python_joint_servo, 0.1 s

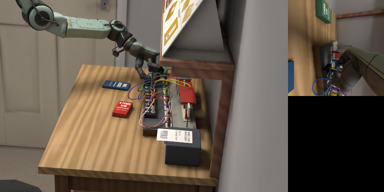R joints -24 17 62 -60 -57 19, 677 59 69, 15 -75 -65, 98 20 0, 0, tips 21 41 130, 25 67 131, 8 54 76, -13 51 68. Torso joints 794. Camera 402 -1720 866, 12 89 -44, 99 -11 5
arm.servo_j([-0.411, 0.304, 1.082, -1.039, -0.995, 0.331])
arm.gripper.move(0.000)
arm.move_thumb(0.021, 0.041, 0.130)
arm.move_index(0.025, 0.067, 0.131)
arm.move_middle(0.008, 0.054, 0.076)
arm.move_ring(-0.013, 0.051, 0.068)
torso.move(0.794)

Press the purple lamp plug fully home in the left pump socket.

arm.servo_j([-0.426, 0.301, 1.116, -1.024, -1.024, 0.307])
arm.gripper.move(0.005)
arm.move_thumb(0.022, 0.037, 0.130)
arm.move_index(0.024, 0.074, 0.131)
arm.move_middle(0.008, 0.053, 0.081)
arm.move_ring(-0.013, 0.049, 0.073)
